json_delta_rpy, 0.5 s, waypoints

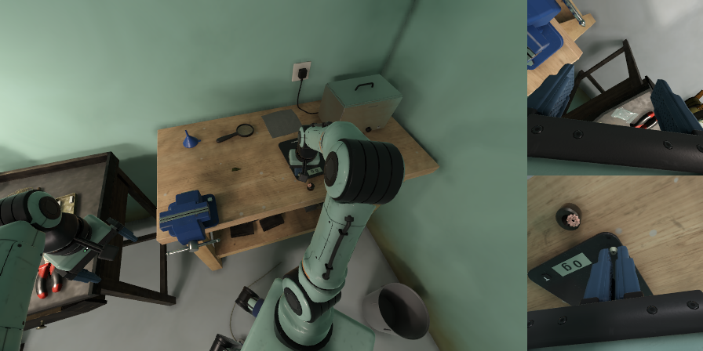R 103 -539 60, 9 -15 -98, 86 51 0, 9. L 363 -2 192, 0 0 -100, 0 100 0, 94. Camera -9 -63 704, 28 -50 -82, -87 -49 0

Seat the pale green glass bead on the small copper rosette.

{"right": {"position": {"x": -49.8, "y": 5.3, "z": -6.6}, "rotation": {"roll": 0.4, "pitch": 0.2, "yaw": -4.5}, "grip": 0.10}, "left": {"position": {"x": 0.1, "y": -0.1, "z": 0.0}}}
